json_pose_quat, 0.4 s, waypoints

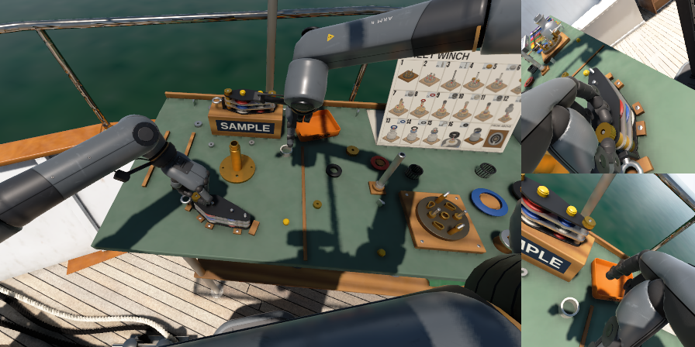R 582 -187 164, 0 0 -100, 91 -42 0, 71, tips 17 -13 122, 29 105 124, 6 44 75, -13 40 67. L 465 103 62, -1 2 -100, 44 90 2, 7, tips 17 -31 108, 26 -65 109, 6 -44 66, -13 -42 58. Base. Head -10 54. Camera 123 -13 610, 58 -10 -81, -17 -99 0
{"right": {"position": [0.582, -0.187, 0.164], "rotation": [0.001, 0.842, 0.539, -0.002], "gripper": 0.071, "thumb": [0.017, -0.013, 0.122], "index": [0.029, 0.105, 0.124], "middle": [0.006, 0.044, 0.075], "ring": [-0.013, 0.040, 0.067]}, "left": {"position": [0.465, 0.103, 0.062], "rotation": [0.006, -0.224, -0.975, -0.010], "gripper": 0.007, "thumb": [0.017, -0.031, 0.108], "index": [0.026, -0.065, 0.109], "middle": [0.006, -0.044, 0.066], "ring": [-0.013, -0.042, 0.058]}, "base": [0.000, 0.000, 0.000], "head": [-0.173, 0.942]}

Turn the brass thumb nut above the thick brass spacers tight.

{"right": {"position": [0.581, -0.187, 0.164], "middle": [0.006, 0.044, 0.076]}, "left": {"position": [0.466, 0.103, 0.064], "rotation": [0.006, -0.122, -0.992, -0.013], "gripper": 0.013, "thumb": [0.016, -0.027, 0.109], "index": [0.026, -0.069, 0.109], "middle": [0.006, -0.044, 0.068], "ring": [-0.013, -0.041, 0.060]}}
